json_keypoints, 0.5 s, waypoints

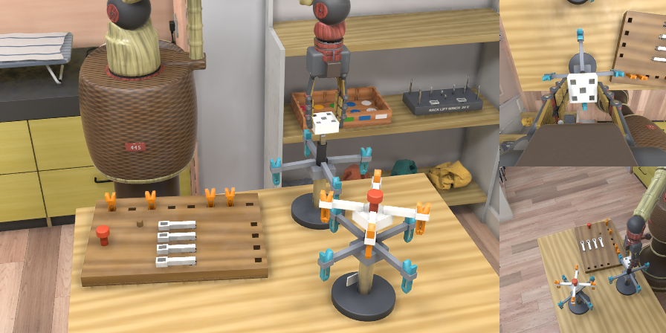R 556 510 284, 1 0 -100, 15 -99 0, 58. Camera 1973 252 1059, -84 5 -54, 6 100 0
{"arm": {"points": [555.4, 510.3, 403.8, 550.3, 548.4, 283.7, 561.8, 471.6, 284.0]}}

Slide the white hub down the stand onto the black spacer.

{"arm": {"points": [555.5, 510.2, 373.8, 550.6, 545.3, 253.7, 561.3, 474.4, 253.9]}}
